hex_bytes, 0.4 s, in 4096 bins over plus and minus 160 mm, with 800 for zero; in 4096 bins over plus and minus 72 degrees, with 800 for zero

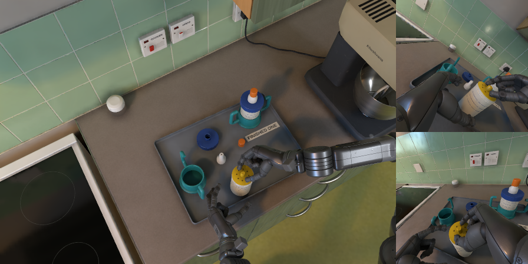R 108 1006 362, -60 72 -35, -50 0 87, 14, tips 15 26 124, 15 68 125, 7 43 73, -10 40 66, -22 39 60. L 73 1063 306, 48 31 82, 87 0 -50, 88, tips 15 5 125, 23 -98 126, 6 -98 125, -10 -40 66, -21 -39 60. Base. Camera 1137, -3 90 44, 100 3 0

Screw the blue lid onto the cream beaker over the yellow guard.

8F391E61A865791708D3280080080080080080080080080080080080080080080083C807A2D8008008001D27FE7E980280181980080C827801800800800800800800800800800
